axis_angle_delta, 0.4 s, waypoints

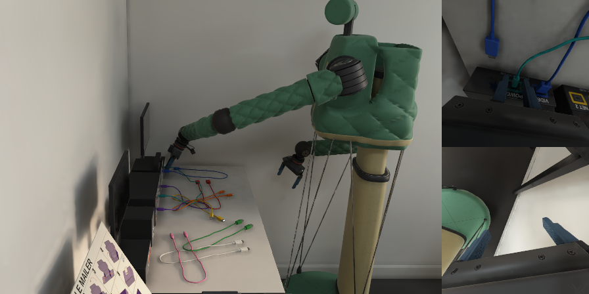R 247 -227 -5, 33 -15 -93, 68 -65 34, 110. L 903 -174 42, 45 8 -89, -17 99 0, 28. Base. Camera 413 2043 889, 9 -95 -31, -99 -11 4

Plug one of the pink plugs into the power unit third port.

right position: 0.0 0.0 0.0
left position: -3.5 0.2 6.6; rotation: 0.01 -0.08 -1.00 1.1
base: 0.0 0.0 0.0
